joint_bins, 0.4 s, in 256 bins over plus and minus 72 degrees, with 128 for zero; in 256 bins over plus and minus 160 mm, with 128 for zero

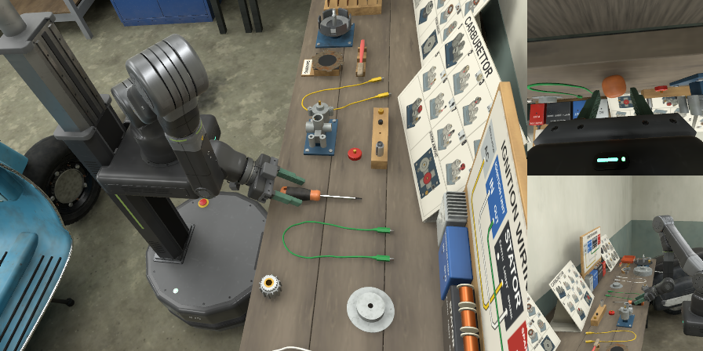R joints 43 59 124 138 59 -3, 447 -118 849, 84 1 -55, -1 100 0, 54. Torso joints 480. Base. Camera 635 -717 1732, -25 57 -78, 97 18 -18

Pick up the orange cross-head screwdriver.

128 131 127 129 129 126 44 128 128 128 128
